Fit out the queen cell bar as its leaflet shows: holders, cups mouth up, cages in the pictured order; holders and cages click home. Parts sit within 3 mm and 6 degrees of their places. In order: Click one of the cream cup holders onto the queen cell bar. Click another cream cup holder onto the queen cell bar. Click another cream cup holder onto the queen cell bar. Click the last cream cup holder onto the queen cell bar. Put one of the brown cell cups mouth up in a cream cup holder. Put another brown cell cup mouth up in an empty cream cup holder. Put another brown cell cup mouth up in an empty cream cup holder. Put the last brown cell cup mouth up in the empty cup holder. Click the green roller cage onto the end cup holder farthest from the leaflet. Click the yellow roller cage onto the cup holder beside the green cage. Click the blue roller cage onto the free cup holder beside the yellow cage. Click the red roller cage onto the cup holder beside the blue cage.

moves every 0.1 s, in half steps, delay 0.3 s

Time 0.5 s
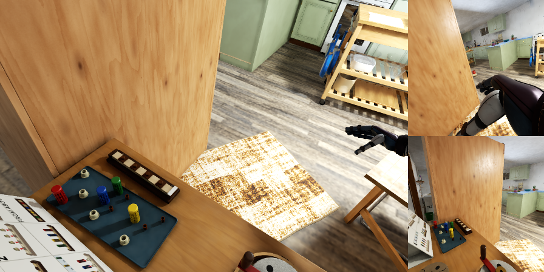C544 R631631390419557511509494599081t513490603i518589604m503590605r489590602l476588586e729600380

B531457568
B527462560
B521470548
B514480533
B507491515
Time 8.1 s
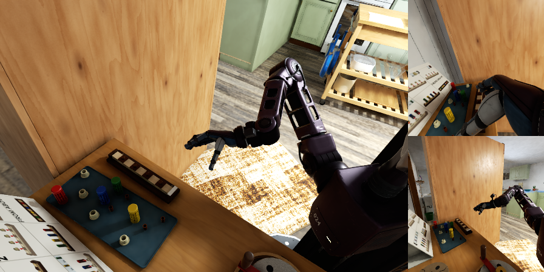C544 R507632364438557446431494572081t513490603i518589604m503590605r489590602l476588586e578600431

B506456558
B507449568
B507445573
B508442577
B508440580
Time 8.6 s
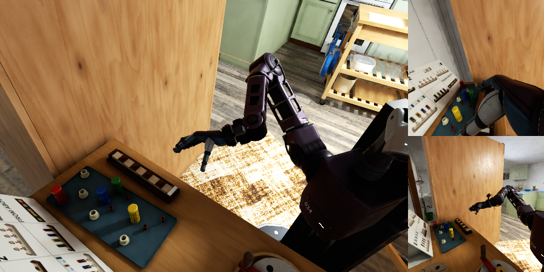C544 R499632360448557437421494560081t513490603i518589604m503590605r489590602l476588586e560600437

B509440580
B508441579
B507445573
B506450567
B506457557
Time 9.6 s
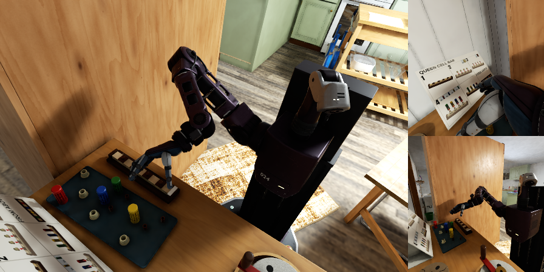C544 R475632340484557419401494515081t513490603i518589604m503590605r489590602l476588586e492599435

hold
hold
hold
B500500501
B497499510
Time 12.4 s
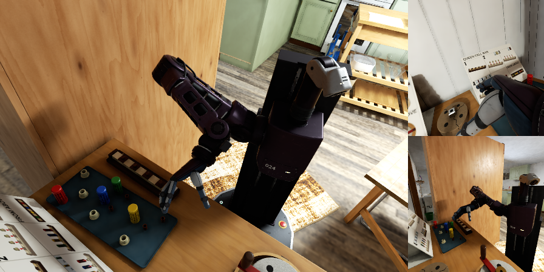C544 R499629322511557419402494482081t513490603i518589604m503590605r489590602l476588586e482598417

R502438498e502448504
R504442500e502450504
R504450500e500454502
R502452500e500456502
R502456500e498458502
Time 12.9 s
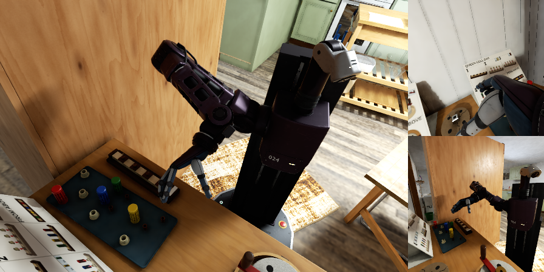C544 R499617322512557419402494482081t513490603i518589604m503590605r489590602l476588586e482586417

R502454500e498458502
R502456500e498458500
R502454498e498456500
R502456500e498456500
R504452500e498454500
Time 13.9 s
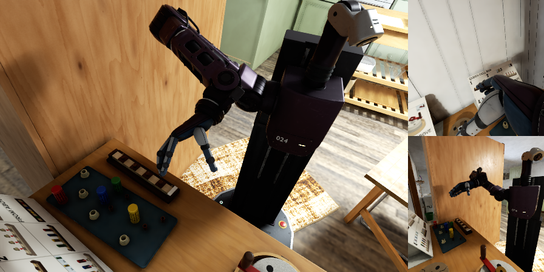C544 R499594322512557419402494482081t513490603i518589604m503590605r489590602l476588586e482563418

R502452498e498454500
R504450500e498454500
R504452500e498454502
R502452500e500456502
R502456498e498456502
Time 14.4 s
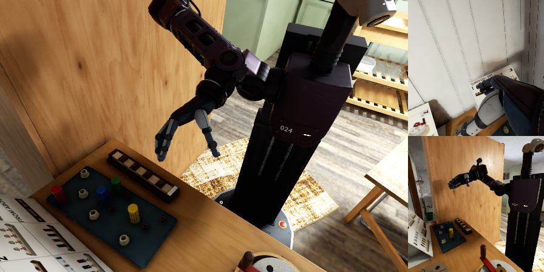C544 R499582322512557419402494482081t513490603i518589604m503590605r489590602l476588586e482551418

R502454500e498456502
R504454500e498454500
R504456500e498456500
R502464498e496460498
R502474498e496470498
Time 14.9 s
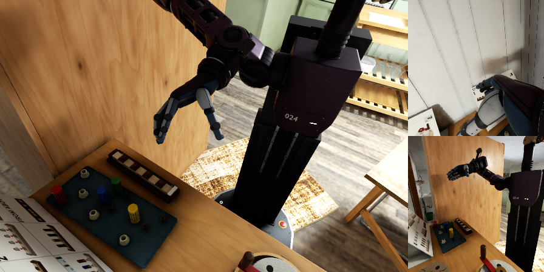C544 R499571322512557419402494482081t513490603i518589604m503590605r489590602l476588586e482540418

R502484500e496484500
hold
hold
hold
hold
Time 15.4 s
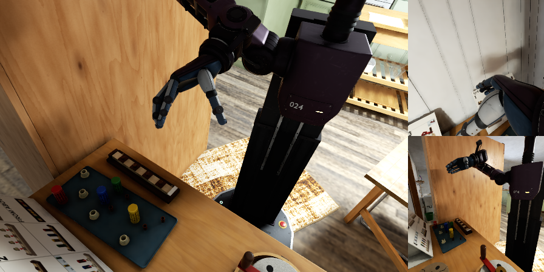C544 R499563322512557419402494482081t513490603i518589604m503590605r489590602l476588586e482531417

hold
Ri499500500m500492500r500497501
Ri497500500m500471494r500480500l501490505
Ri496500500m501453476r501451484l504464503
Ri496500500m502457464r502449462l506447484
Rm502476467r502466457l505456462
Rr501490469l502480462
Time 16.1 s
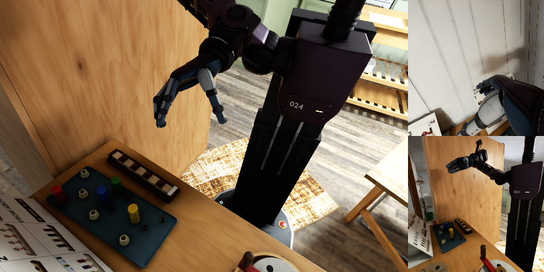C544 R499563322512557419402494482081t513490603i517589604m503579605r489584603l477586587e482531417

Rm500498492l501497480
Rm500499495r500500496l500501493
Rr500500498l500501497
R504502500500500496500m500500498
R506510499500500486500
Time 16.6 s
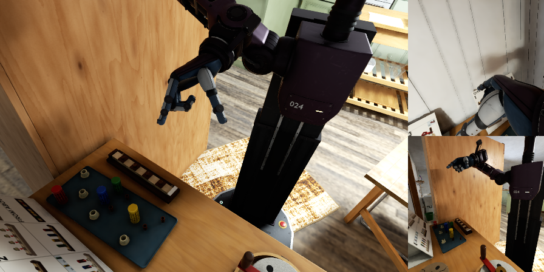C544 R499563322511557419402494482060t513489603i513588604m505537566r491534558l482532553e482531417

R508522501501500474500r500500499
R513532505502502460500
R519538508502502445500
R525542509503502431500
R533544511501504419500
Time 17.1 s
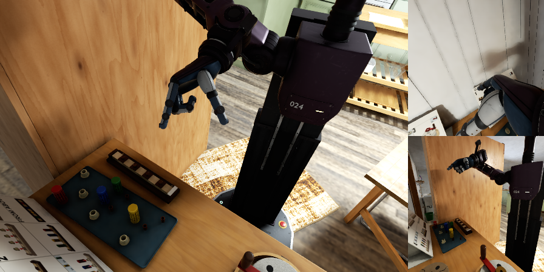C544 R500565322516556419402503482060t513489603i513588604m505536563r491534556l482533550e480533418

R541540512502508407500
R549532511501510393500
R553518510501512379500
R553502510500514367500
R545484509501518355500
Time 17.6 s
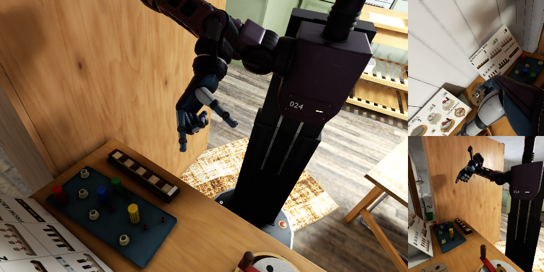C544 R507575325543538418421559486060t513489603i513588604m505536563r491534555l482533550e475545421

R529466507502520347500
R507452505505520337500
R479444506506522328500
R446448506507522320500
R416462509509522318500e539634530
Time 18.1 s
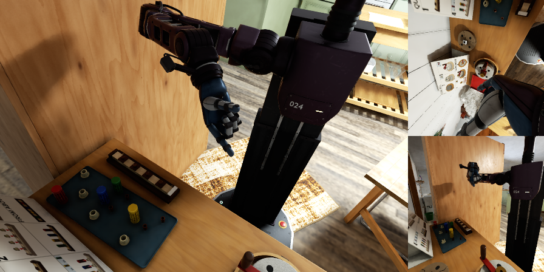C544 R518572327543483411520598491060t513489603i513588604m505536563r491534555l482533550e471568428

R389486512510520310500e552630531
R371522516510516310500e563626527
R365560518508514308500
R373600520508512308500
R394634523506508308500
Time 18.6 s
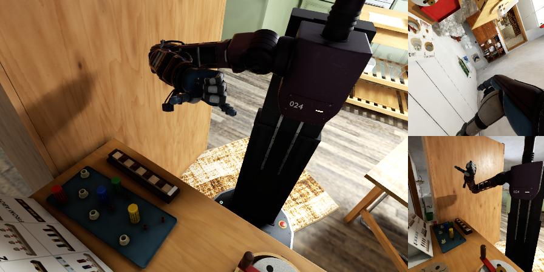C544 R501561329478472406597487481060t513489603i513588604m505536563r491534555l482533550e478598436

R426660524504506316500e602596511
R453674529504508327500e609590506
R454668543505520357500e614582498
R445652566513532398500e614570492
R445638586521536431500e609556486
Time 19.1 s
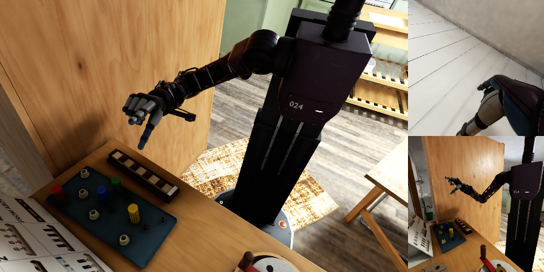C544 R472588335474532409484405472060t513489603i513588604m505536563r491534555l482533550e498625440

R455642609524532441500e608542494
R468636636520530446500e600522515
R478616655515528452500e588502535
R489592660512526461500e575490544
R498572651509524467500e565486541
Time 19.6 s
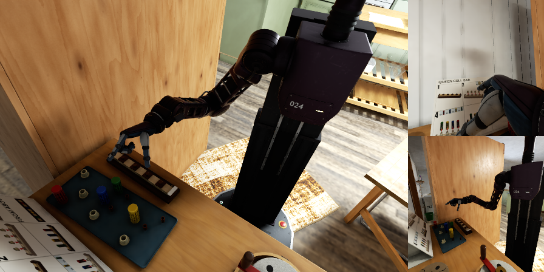C544 R460627352492555417412457480060t513489603i513588604m505536563r491534555l482533550e526641439

R506554634505520473500e556484536
R510538614504518479500e547484529
R512526593504514485500e539484522
R511516569503512490500e528488517
R509508547501508494500e519492512
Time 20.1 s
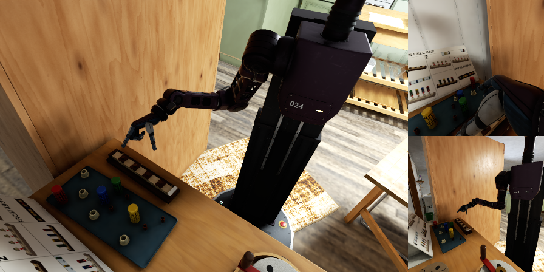C544 R458650389497563422400491497060t513489603i513588604m505536563r491534555l482533550e544640448

R507504525
hold
hold
hold
hold
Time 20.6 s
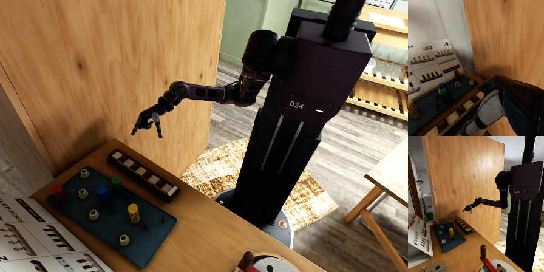C544 R461654406495564423400500506060t513489603i513588604m505536563r491534555l482533550e551637452

hold
R502498496
R501498494
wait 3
R491504493500500498500t500509501i500490501
R476510486t500512501i500488501
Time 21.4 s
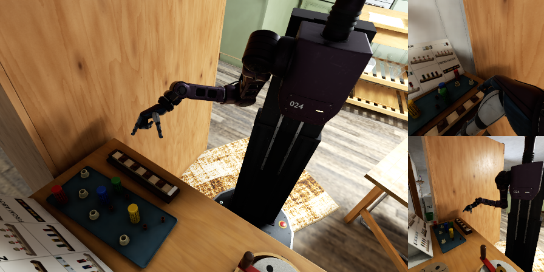C544 R461654405495564423400500506060t513489603i513588604m505536563r491534555l482533550e551637452

R451518473502502498500t500515501i500487501
R429526461504502500500
R413532453t500511500i500490500m500500499r500500499l501500499
R404536448t500504500i500497500m500501500r501500500l501500500
R402538448504502500500t500503500m500501500
R402538448t500499500m500500501r500500501
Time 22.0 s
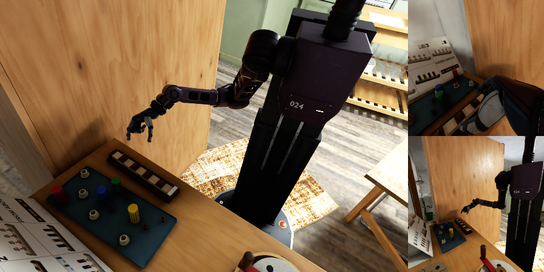C544 R452657401496565424400501506039t513504605i513574606m505536563r491534555l482533550e542639449

R402538448504502502500
R404538450504502502500m500499500
R413536455
R428532463504502500500
R451524475
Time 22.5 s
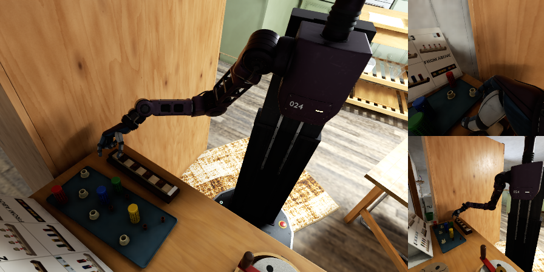C544 R428666389496566425400501507033t513508605i513571606m505537563r492534556l483533550e519640437

R472516483
R489508491502502502500
R498504496
hold
hold
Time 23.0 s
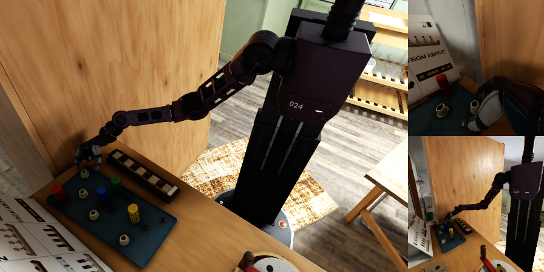C544 R412674381495567426400501507033t513508605i513571606m505536563r492534556l482533550e503635425

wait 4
R504498500
hold
R502498500
hold
hold
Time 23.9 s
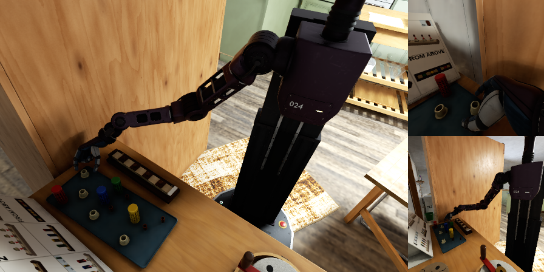C544 R412674381494568427400501508033t513508605i513571606m505536563r492534556l482533550e502635424

R498502500t500505500i500497500
R494506501
R488516501i500497500
R486522501t500504500i500496500
R490522501t500504500i500495500
R498516500t500504500i500495500
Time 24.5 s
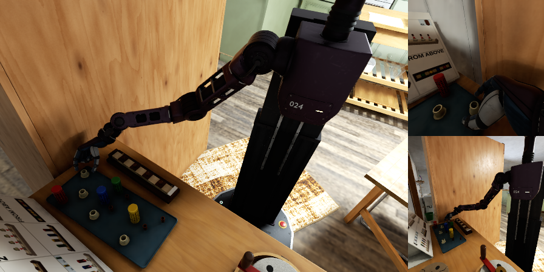C544 R410675381494568427400501508028t513512605i513568606m505536563r492534556l482533550e502635424

R502508500t500504500i500494500
Rt500504500i500494500
Rt500504500i500493500
R502498498t500505500i500493500
Rt500505500i500493500
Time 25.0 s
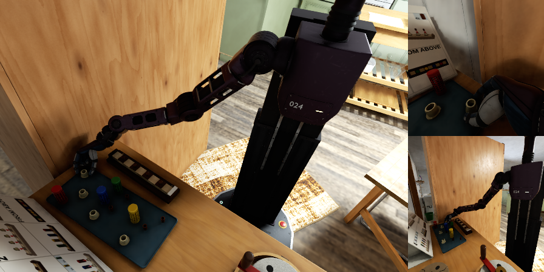C544 R409680381494568427400501508020t513517605i513562606m505536562r492534556l482533550e498633421

Rt499505500i500493500
Rt499505500i500493500
R504496500t500503499i501495498
R512492499500498500500t501507498i502491497m500500499r500500498l500500499
R526484495500496500500t501512496i502488495m500500497l500500498
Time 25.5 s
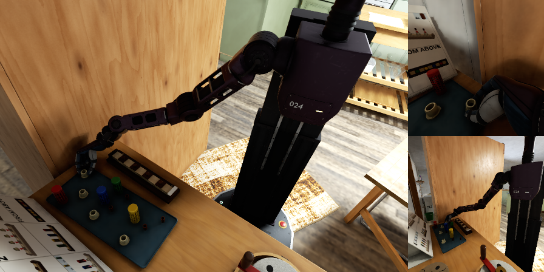C544 R409680381494568427400501508010t513522605i513553606m505536562r492534556l482533550e498633421

R551478490500492500500t502514496r500500497
R577474486498488500500t502514496i502488496m500500497l501500498
R601472483498486500500i502488496m500500497r500500498l501500498
R611472482498486500500r500500498
R617476481500484500500m500500497r500500498l500500498e588528533
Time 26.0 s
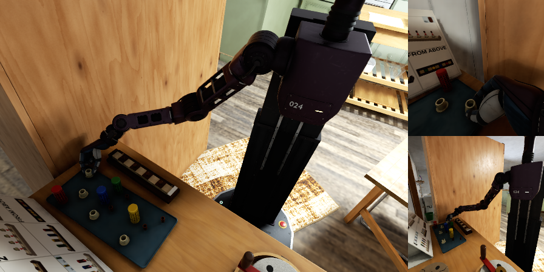C544 R415677380497568427400501504008t513523604i513551605m505536560r492534553l482533548e503635424

R614480480500484500500e583522527
R614482478498484500500m500500497r500500498l500500498
R616484478498484500500
R618486479498482500500e568492549
R614488480500482500500m500501498r500501498l500501498e552474569
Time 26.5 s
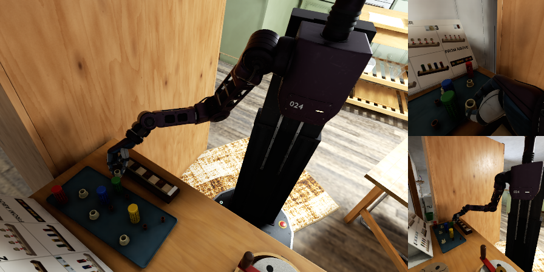C544 R442671376505568427400500493008t513523604i513551605m505536556r492533551l482533546e524643434

R605492481500484498500e534466573
R589496484498488498500e524468560
R563502487498490498500e513476543
R537506492r499501499l500501500e503484528
R517506494e494488519
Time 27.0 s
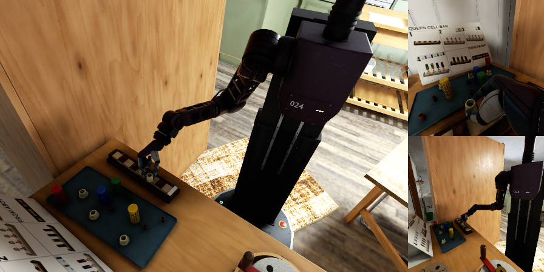C544 R469668372514568428402500480009t513523604i513551605m505537553r492534548l482534543e540640446

R508502497500498500500e489490513
R504500498e491492509
hold
Rr500501499
hold
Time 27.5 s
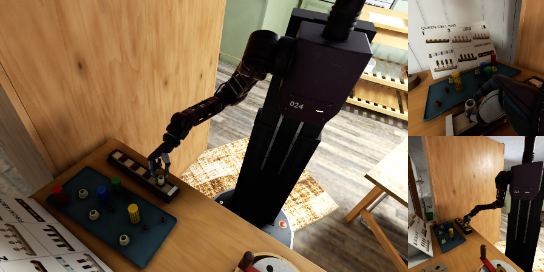C544 R476669371517568428403500477009t513523604i513551605m505537553r491535547l482535543e541636453

hold
hold
hold
R500500496
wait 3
R500504500
R500506502
R500512502
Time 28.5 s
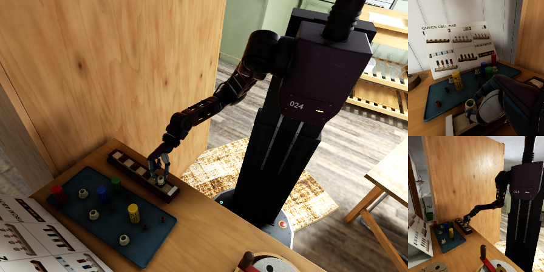C544 R476669370518568428403500476009t513523604i513551605m505537553r491536547l482535543e540636453

R502514500
R502516498
R502514498
R500512498
R500508498
